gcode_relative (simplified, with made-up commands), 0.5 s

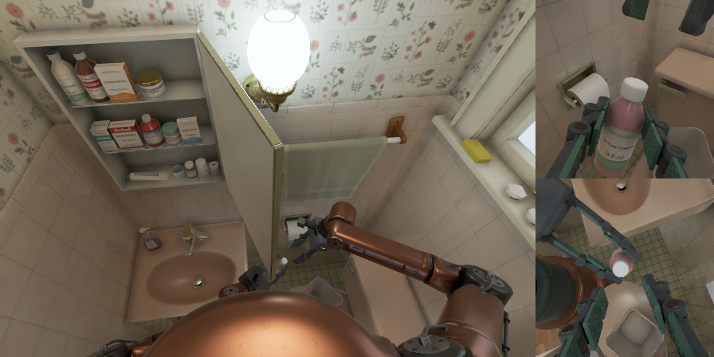R 436 -166 668, 3 43 -90, 100 -7 0, 46. L 435 -103 566, 54 -68 -49, -84 -48 -25, 40. Camera 57 -10 1596, 62 -8 -78, -12 -99 0

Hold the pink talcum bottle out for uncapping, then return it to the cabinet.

T2 G91 G1 X0.1 Y-1.1 Z0.0 A0.0 B0.0 C0.0 S1.4
